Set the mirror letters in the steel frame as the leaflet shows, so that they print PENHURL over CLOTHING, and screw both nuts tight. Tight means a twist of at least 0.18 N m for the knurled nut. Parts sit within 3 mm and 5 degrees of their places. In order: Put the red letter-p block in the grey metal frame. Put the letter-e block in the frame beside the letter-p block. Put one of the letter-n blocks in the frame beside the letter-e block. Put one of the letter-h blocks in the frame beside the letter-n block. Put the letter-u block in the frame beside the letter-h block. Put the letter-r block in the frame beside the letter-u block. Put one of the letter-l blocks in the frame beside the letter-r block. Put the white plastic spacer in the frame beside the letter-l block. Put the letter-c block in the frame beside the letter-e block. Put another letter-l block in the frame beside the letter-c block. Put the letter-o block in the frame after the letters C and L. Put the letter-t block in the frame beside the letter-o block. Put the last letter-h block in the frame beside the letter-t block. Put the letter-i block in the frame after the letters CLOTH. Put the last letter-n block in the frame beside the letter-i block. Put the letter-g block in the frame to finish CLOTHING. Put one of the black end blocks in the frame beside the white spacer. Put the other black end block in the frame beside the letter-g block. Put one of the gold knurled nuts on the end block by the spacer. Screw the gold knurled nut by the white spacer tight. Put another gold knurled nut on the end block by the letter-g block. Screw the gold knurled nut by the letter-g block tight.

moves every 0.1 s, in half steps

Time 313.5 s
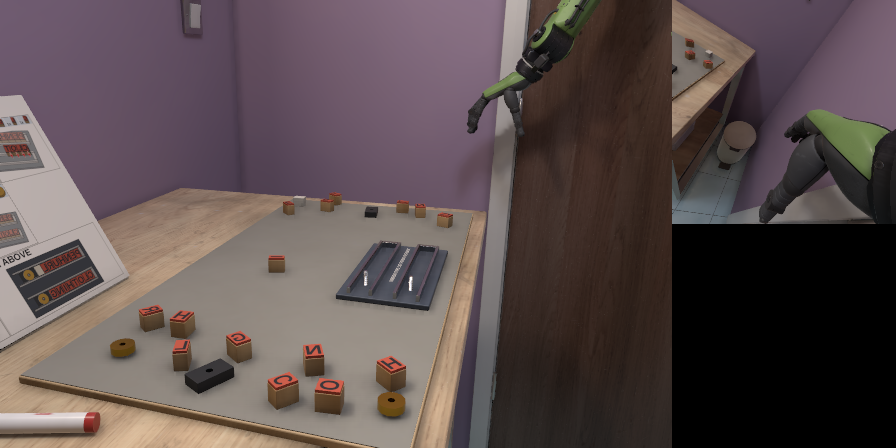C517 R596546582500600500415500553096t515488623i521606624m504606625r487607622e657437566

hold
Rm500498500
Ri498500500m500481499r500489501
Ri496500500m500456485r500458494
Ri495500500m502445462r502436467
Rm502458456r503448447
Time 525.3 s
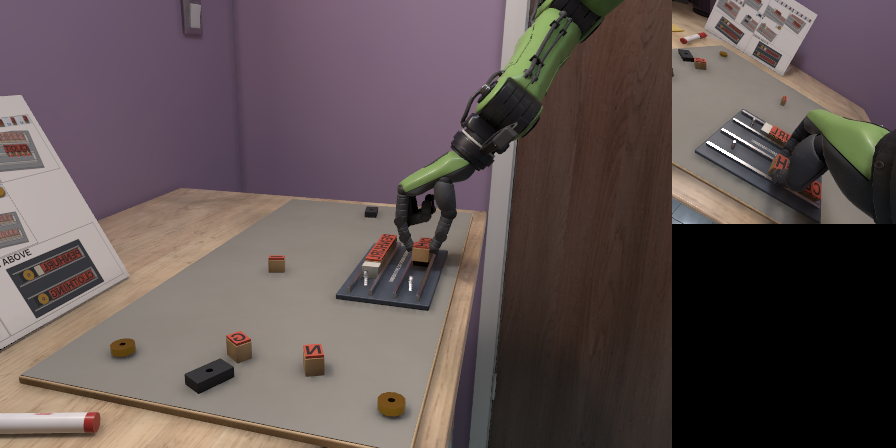C517 R531569441496599490404499528009t515529624i515562625m507544563r490542556e596486493

R498506501502504499500
R500510500
R501512502
R501512502
R501510502500500500500
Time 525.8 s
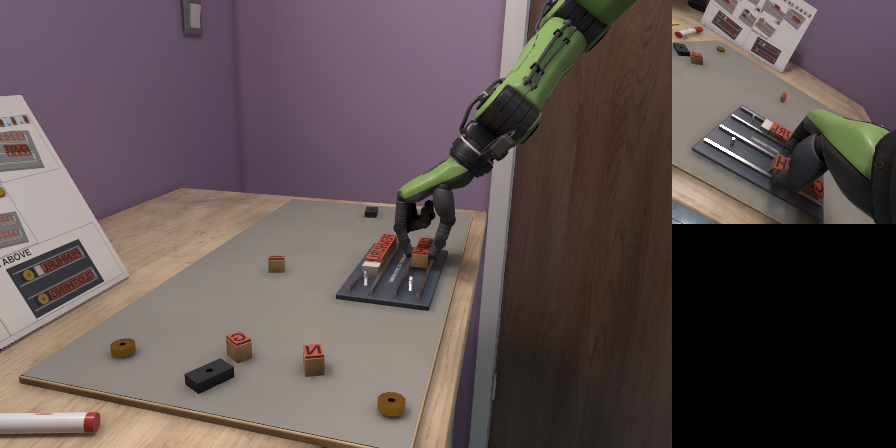C517 R531572442497599490404500529009t515529624i515562625m507544563r490542556e599490491

R501508502
R501506502
R501502504
hold
hold
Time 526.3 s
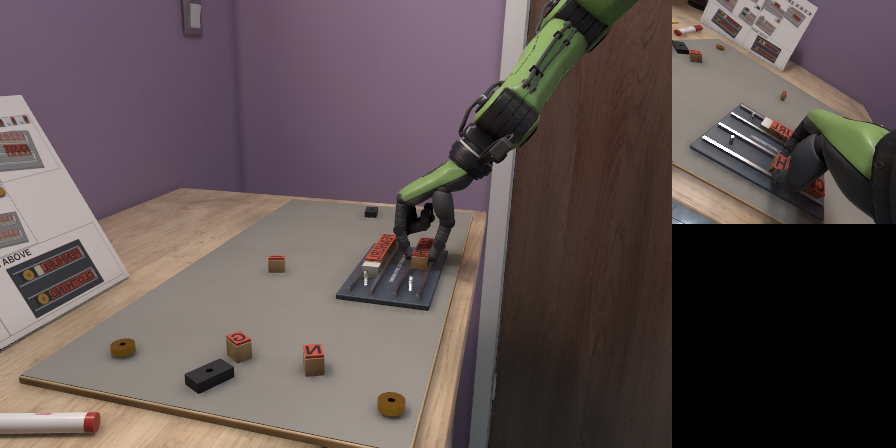C517 R531573442497599490404500529009t515529624i515562625m507544563r490542556e599490491

Ri503482494m500501499r500501500
hold
hold
hold
R501500502500500500500
hold
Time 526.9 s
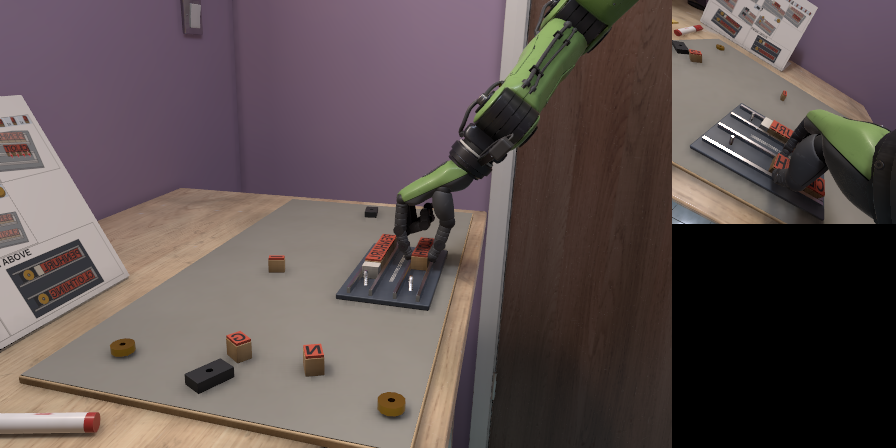C517 R531573442497599490404500529009t516529624i515563625m507545562r490543556e599490491

R501500504
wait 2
Rt501515495i502486495
Rt500505499i501495499
Rt500499500i500501500
Rt500498500i500502500
Rt500497500i500503500
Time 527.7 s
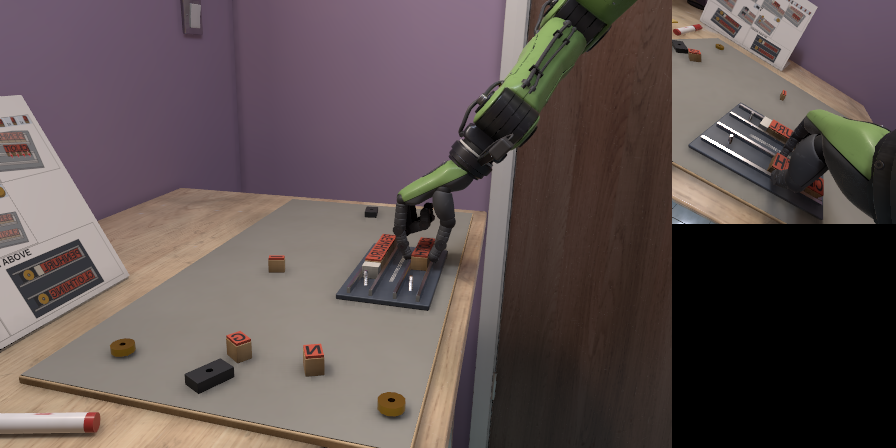C517 R531573443497599490404500530013t516527624i515565626m507545562r490543556e599490491

Rt500496500i500504500
Rt500496500i500505500m500499505r500498504
Rt499498500m500498507r500499505
Rm499499508r500499505
Rm499500506r500499506
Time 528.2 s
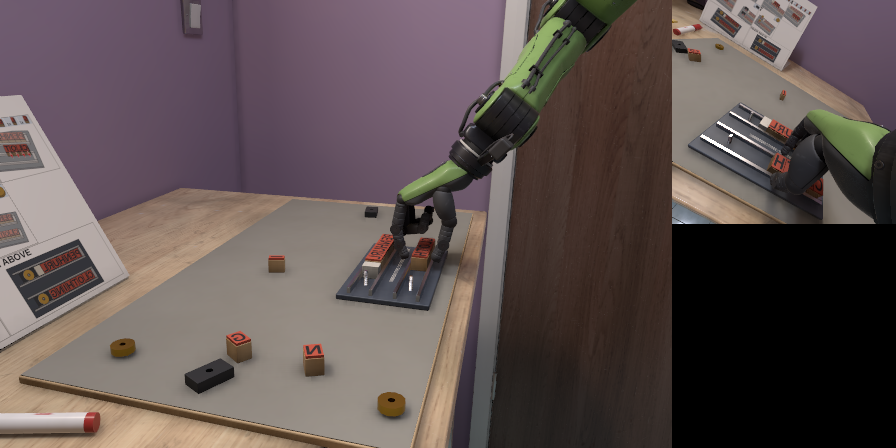C517 R531573443497599490404500530018t515523624i515570626m506543570r490542561e599490491

R499498498m500500502
R499482496501500502500m500500502r500499504
R495466495503500503500m500500502
R471458493512496507500
R445462494521492509500m500500502
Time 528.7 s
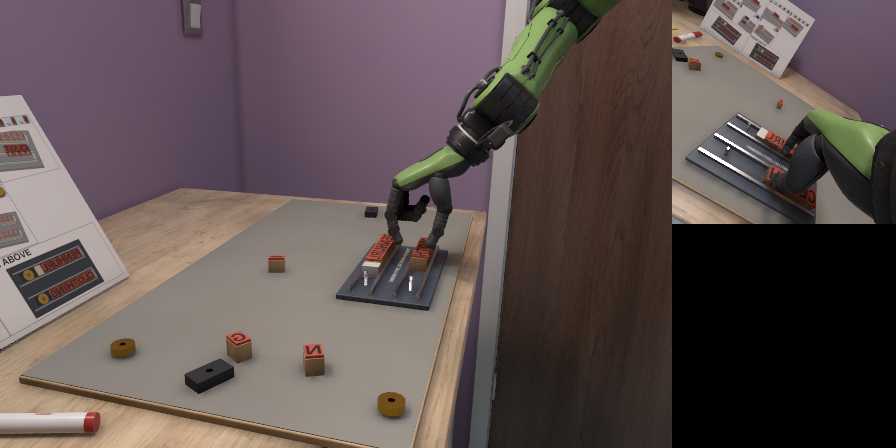C517 R527566442494600495404495528018t515523624i515570626m506543573r490540566e595486492

R426468493527488509500
R416476496529482509500
R411484499527476507500
R410490505526476505500
R409494510526480503500
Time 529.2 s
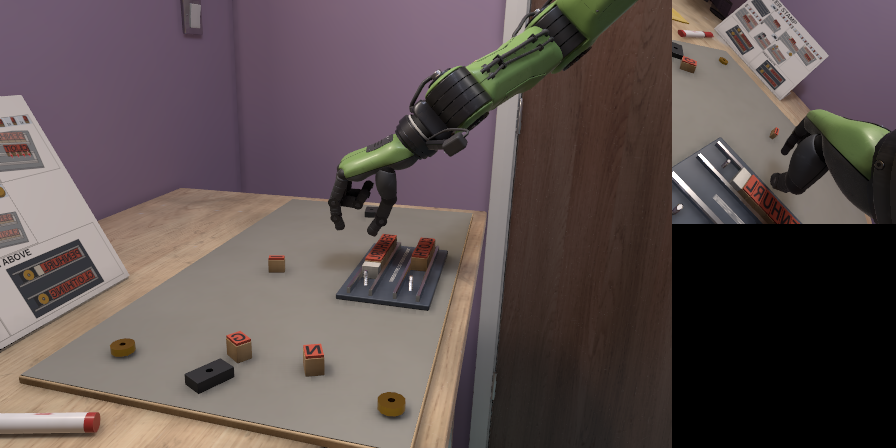C517 R506562443486597518401485508018t515523624i515570626m506543574r490540566e589497483

R412496513527486501500
R412496513526494495500
R414492511527502491500
R422490510523504486500
R433494512519504485500
